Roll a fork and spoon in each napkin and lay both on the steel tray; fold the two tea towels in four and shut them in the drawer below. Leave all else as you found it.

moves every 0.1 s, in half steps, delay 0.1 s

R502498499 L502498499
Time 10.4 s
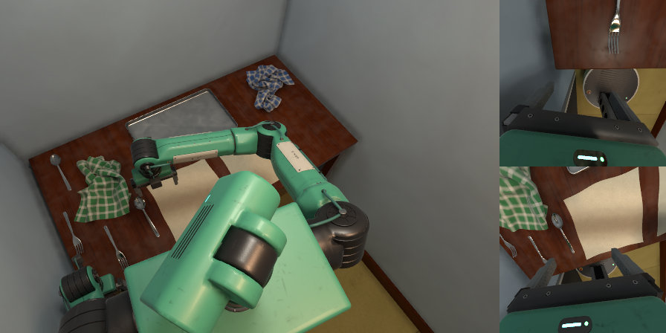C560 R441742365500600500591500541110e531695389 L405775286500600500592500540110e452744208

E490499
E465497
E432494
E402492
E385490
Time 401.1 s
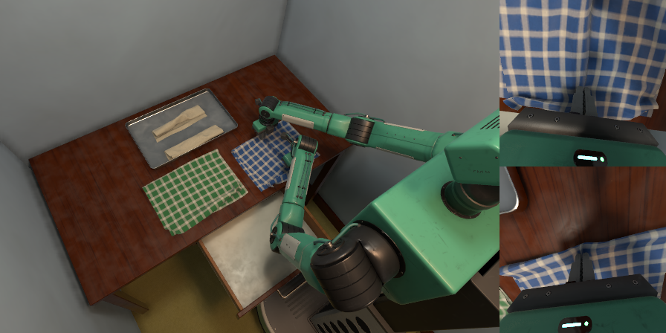C560 R537795459499600501582500557002e618716416 L563795425488598517582500557003e550743324

R492498509502500501500 L493502510
R495500504 L494502505
hold
R500498500
hold
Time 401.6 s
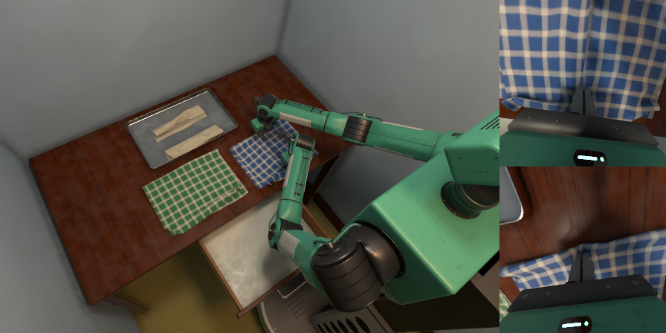C560 R536795462498600502582500557002e614714416 L561795427488598517582500557003e549742327

hold
hold
R501502498502500501505 L500504500500500500505
R501504498502500501495 L500508500500500500495
R502504497
hold
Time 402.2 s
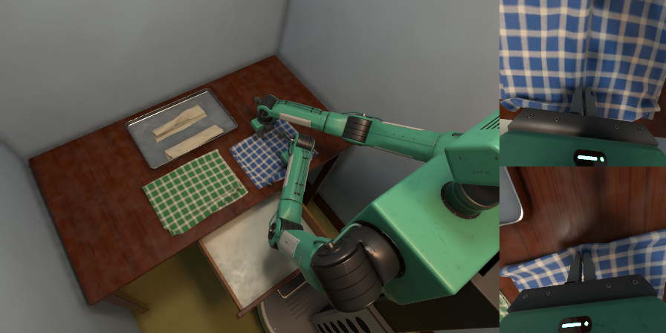C560 R535795462498600503582500557004e614714416 L561796427488598517582500557002e549742327

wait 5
L498502499
L498498499
L497492501502500501500
L497486501
L497484501
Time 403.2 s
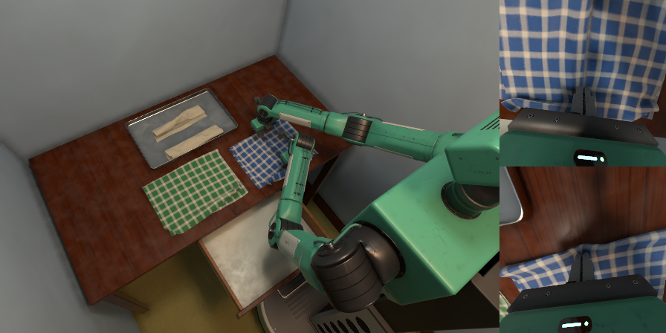C560 R535795462498600503582500557002e614714416 L561795427488598517582500557002e549742327

L498482503502500501500
L498482503
L499482502504500501500
L497484501
L497484501
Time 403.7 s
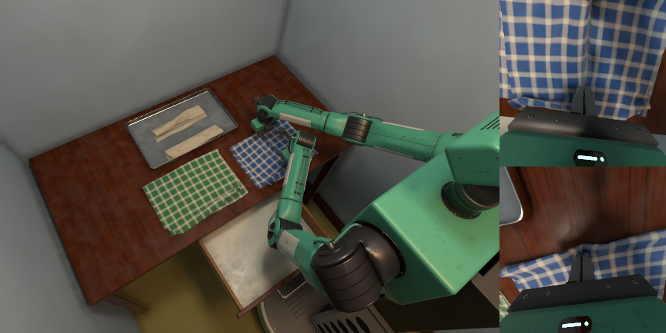C560 R535795462498600503582500557002e614714416 L560791428487597519582500557002e548742327

L499486502502502501500
L499490502
hold
hold
L501498498
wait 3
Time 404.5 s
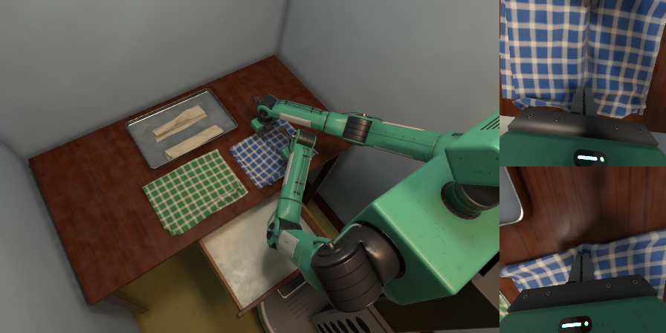C560 R535795462498600503582500557002e614714416 L560789429487597520583500556002e547742327

L501498498
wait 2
L498496503505498503500
L494494508512498508500
L490492515520500514500
L488492518523500516500
L490494515520500514500
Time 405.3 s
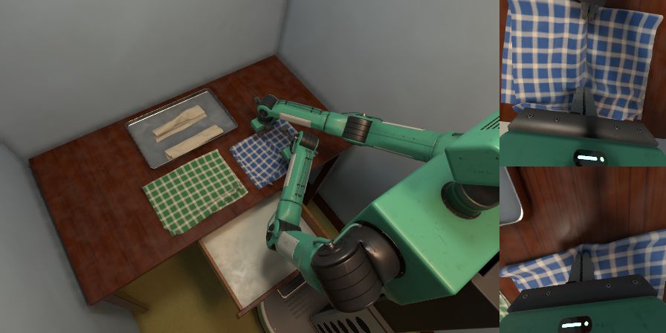C560 R535795462498600503582500557002e614714416 L558787432479593531582500557002e547743325

L492500512515500510500
L493506510510500507500
L493510507507500505500
L494514505505500503500
L498520503505500503500
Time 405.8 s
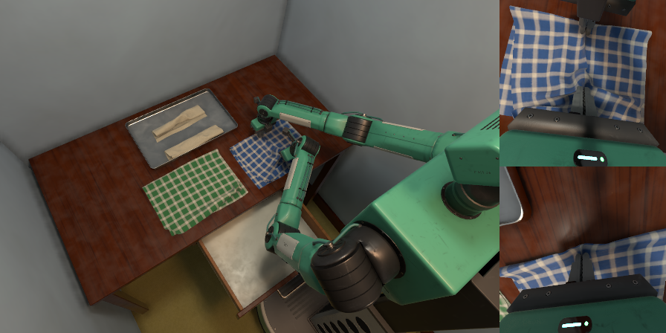C560 R535795462498600503582500557002e614714416 L556789434473588539582500557002e546743324

L499518502505500503500
L500512500
L500506500
L500502500
hold
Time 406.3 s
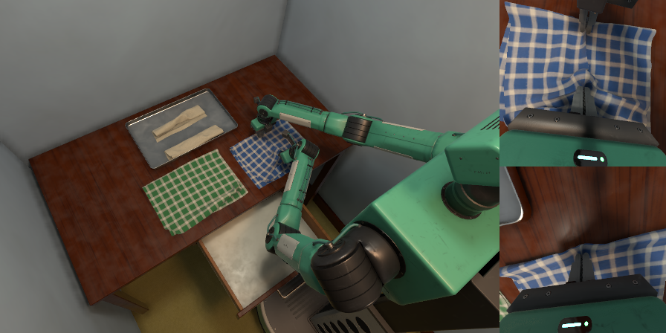C560 R535795462498600503582500557002e614714416 L556793435471587541582500557002e547744323

hold
L498498499500500500510
L498498499500500500506
hold
L501498498
L501498498502500501508
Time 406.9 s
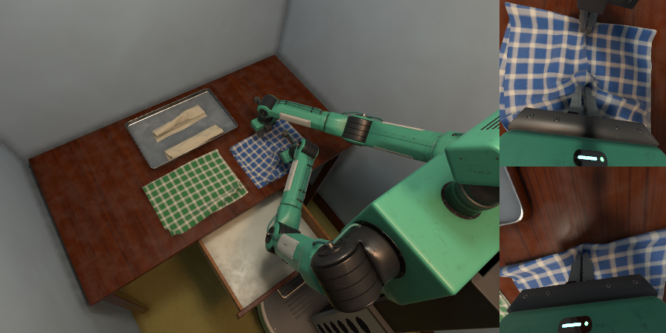C560 R535795462498600503582500557002e614714416 L556793435471587541582500557007e547744323

hold
hold
hold
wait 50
L501492498498500499500
L499484497497500498503
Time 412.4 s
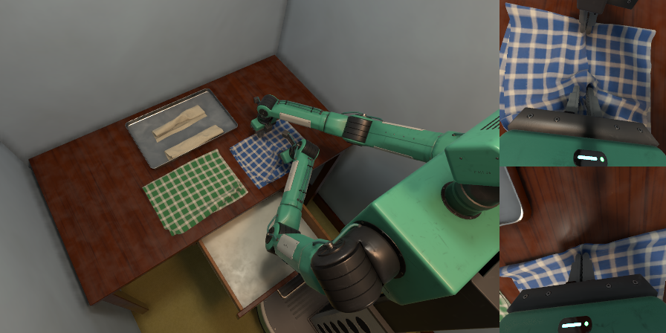C560 R535795462498600503582500557002e614714416 L556793435471586541582500557015e547744323

L501476496498500496503e492494509
L502474494496500495500e490494508
L503476492495500497500
L504480491495500497504
L508488488495500497500
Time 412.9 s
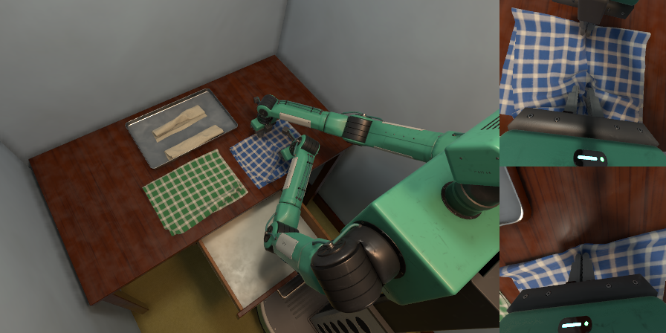C560 R535795462498600503582500557002e614714416 L557787434474589538582500557022e545743324

L510492482493500495504
L513496477492500494500
L515494474493500495503
L518496471493500495500
L516498470493500495503
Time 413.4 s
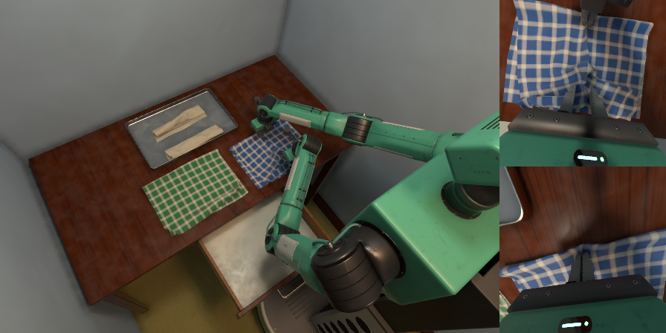C560 R535795462498600503582500557002e614714416 L560785429478592533582500557029e546744323

L515498474493500495500
L513502477495500497503
L511506481495500497500
L511512481495500497500
L510518482495500497500
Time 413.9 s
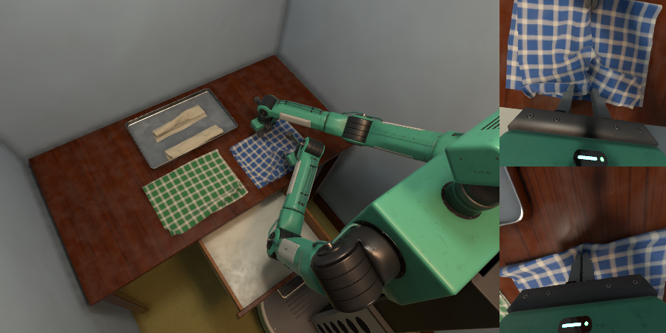C560 R535795462498600503582500557002e614714416 L564787423481594528582500557035e548746319

L511522483497500498503
L507520486
L504514491498500499500
hold
L501500498
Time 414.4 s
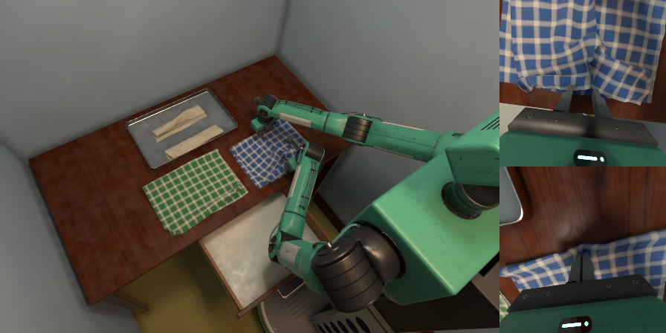C560 R535795462498600503582500557002e614714416 L565791420483595525582500557038e549746317

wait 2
L502502497
L505506493
L505508493
L503508495
L501508498
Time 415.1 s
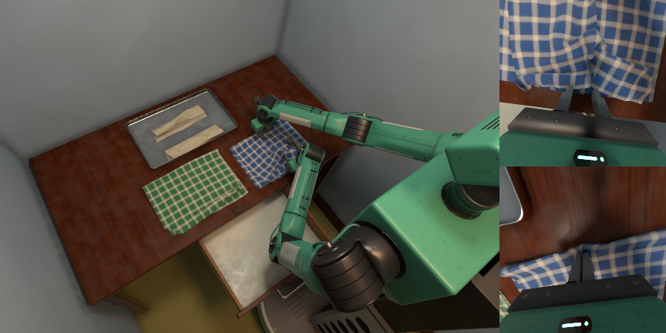C560 R535795462498600503582500557002e614714416 L566792419483595526582500557038e550747316

L499508502
L496506502
L495504504
hold
hold
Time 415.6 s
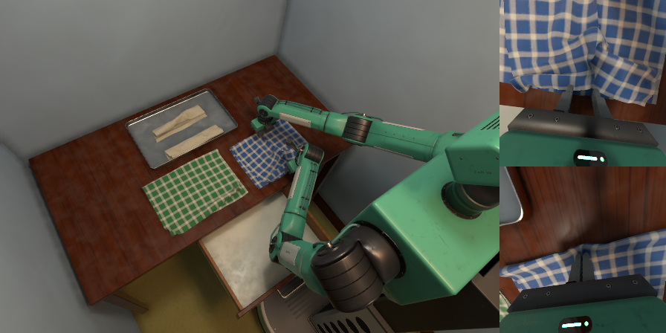C560 R535795462498600503582500557002e614714416 L565794420483595525582500557038e550747317

hold
hold
L500502500
L500504500
L499506502
L497506501
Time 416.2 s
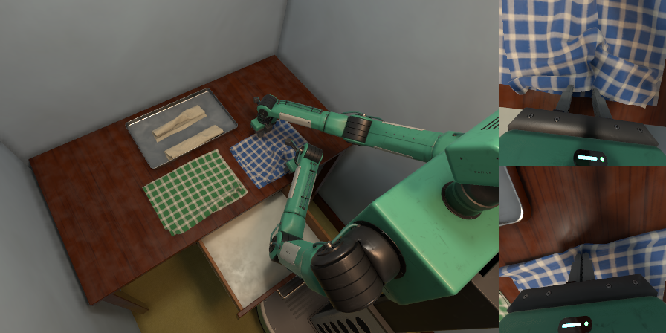C560 R535795462498600503582500557002e614714416 L565795420483595526582500557038e550747317

L498504499
L498506499
hold
hold
hold
L498504499500500500495
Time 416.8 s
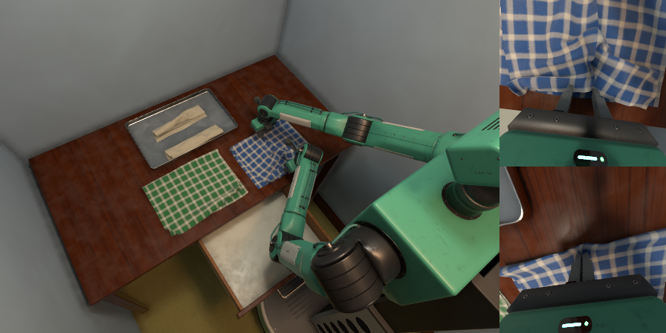C560 R535795462498600503582500557002e614713416 L565796421483595525582500557037e550746317

hold
hold
hold
L500506500500500500496
hold
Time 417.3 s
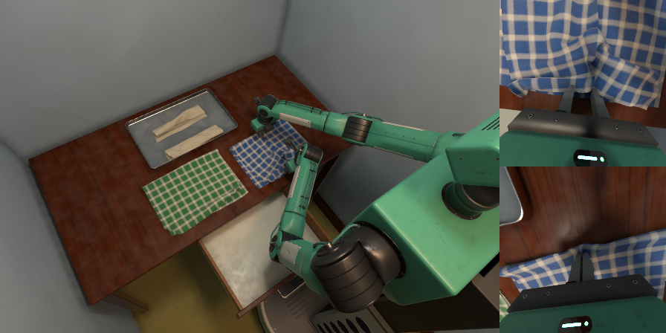C560 R535795462498600503582500557002e614714416 L565796421482595525582500557029e550746317

L501504498
hold
L501504498501500498495
hold
L499506497
hold
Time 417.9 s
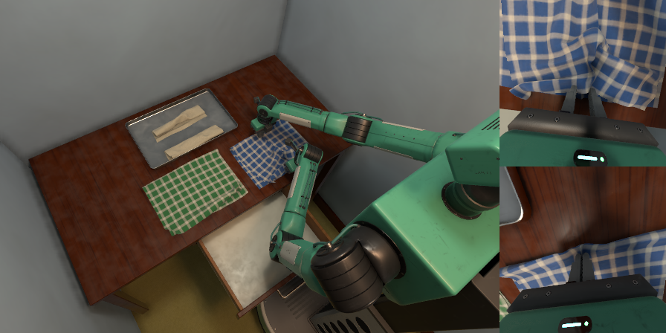C560 R535795462498600503582500557002e614714416 L565796421482595526582500557024e550746317

L501506498500500500496
hold
hold
hold
L499504497498500499495
hold
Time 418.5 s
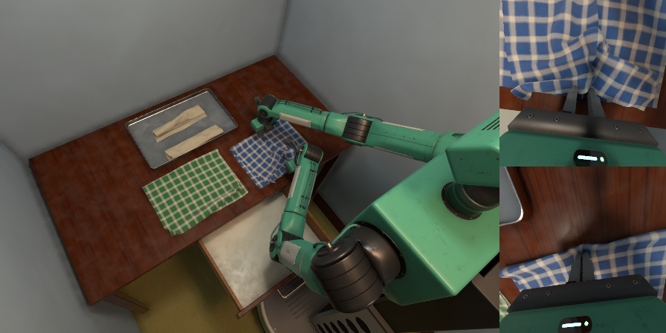C560 R535795462498600503582500557002e614714416 L565796421482595526582500557021e550746318

L501506498
hold
L501506498500500500495
hold
L499504497
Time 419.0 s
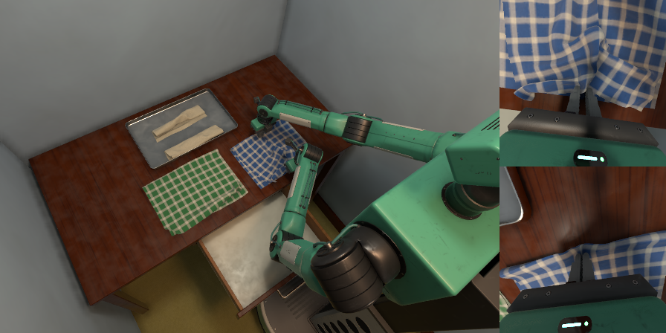C560 R535795462498600503582500557002e614714416 L565796421482595525582500557012e550746318

hold
L499506497501500498497
hold
hold
hold
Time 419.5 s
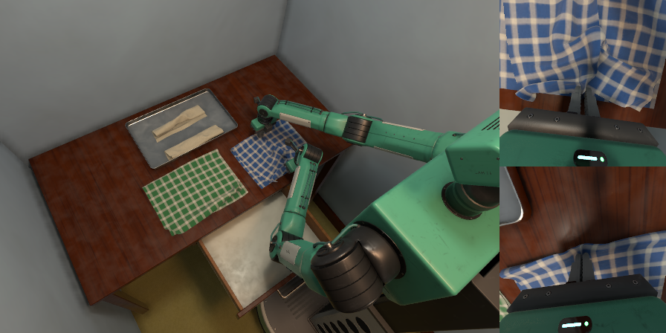C560 R535795462498600503582500557002e614714416 L565796421482595526582500557008e550746317

L501506498500500500497
hold
L501506498498500499503
hold
L499506497500500500495
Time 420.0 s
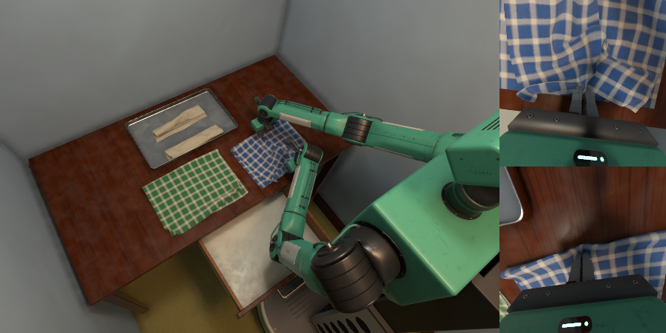C560 R535795462498600503582500557002e614714416 L565796421482595525582500557005e550746318

hold
hold
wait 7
R502498497 L501498496
R502490497 L501492496498500499500
R502480497502500501500 L501480496
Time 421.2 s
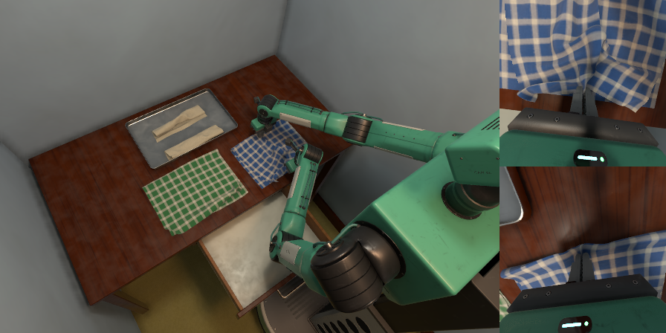C560 R535795462498600503582500557002e614714416 L565796421482595526582500557004e550746317

R502470497 L503470495
R504466498 L505466493
R502468497502500501500 L503468492
R502468497 L502468494
R501468498502500501500 L502468494
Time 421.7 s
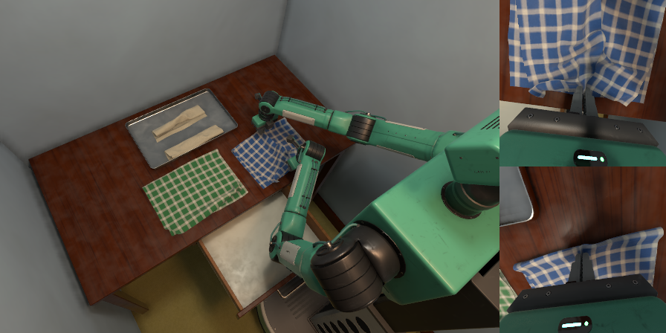C560 R536788462497600504582500557002e619715418 L565788420483595525582500557004e550747317

R499466497502500501500 L505466493
R501468498 L504468491
R502468497502500501500 L504468491502500501500
R501466498 L503468492
R502466497502500501500 L505468493
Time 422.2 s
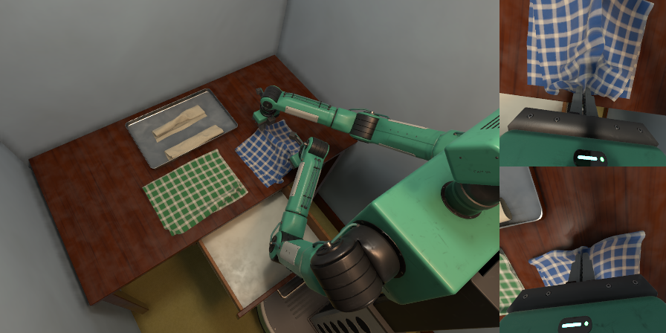C560 R536780462496600505582500557002e622715420 L566780418482595526582500557004e550747317

R501466498 L505468493
R501468498502500501500 L505468493
R499468497 L503468495
R501468496503500502500 L502468494502500501500
R499466497 L502466494e492496509
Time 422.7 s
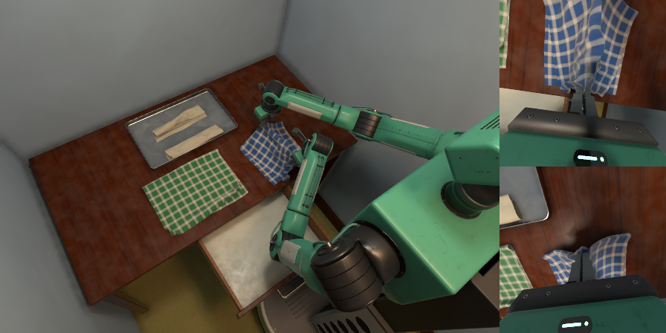C560 R536771462495600507582500557002e626714422 L567772418482595526582500557004e550746318

R501466498e504488512 L502466494
R500466500503500499500 L502468494
R500466500504500501500 L503468495502500501500
R501466498503500502500 L503468495
R501466498 L502468494
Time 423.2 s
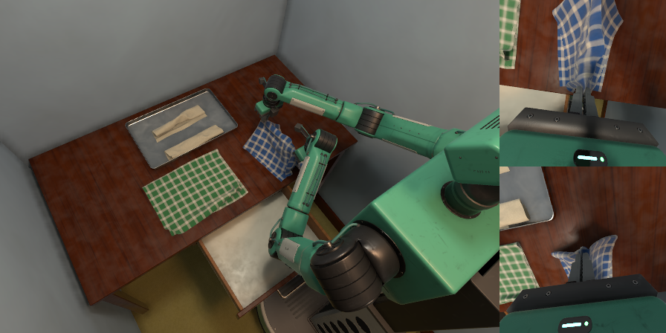C560 R536763461494599509582500557002e628712425 L568763417481594528582500557004e549745320

R500466500503500502500 L502466494
R498466499 L502466494501500503500
R500466500 L501466496
R500466500503500502500 L501468496
R500468500 L502468497
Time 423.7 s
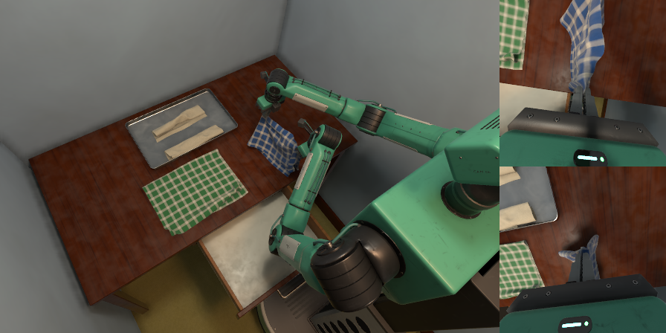C560 R537756461494599510582500557002e628711426 L568756417480594528582501557004e549744322

R498472499 L503474495
R498480499502500501500 L503480495503500499500
R498488499 L501490496
L501496496500500500500
hold
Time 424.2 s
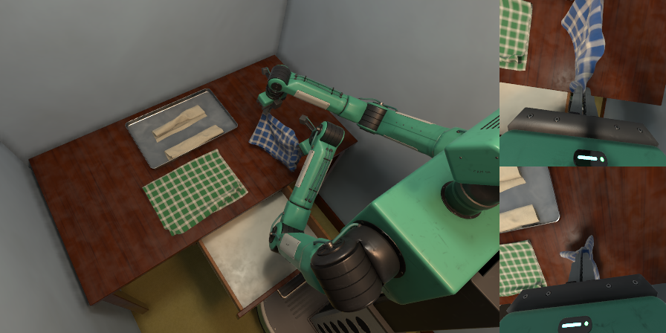C560 R537751461493599511582500557002e629710427 L568751416480593529582500557004e549744324

hold
hold
hold
hold
hold
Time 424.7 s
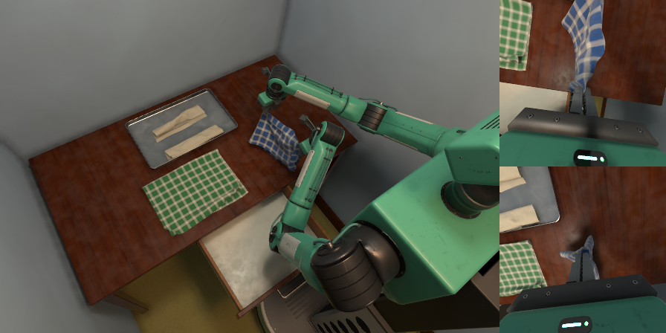C560 R537751461493599511582500557002e629710427 L568751417480593529582500557004e549744324

hold
hold
hold
hold
hold
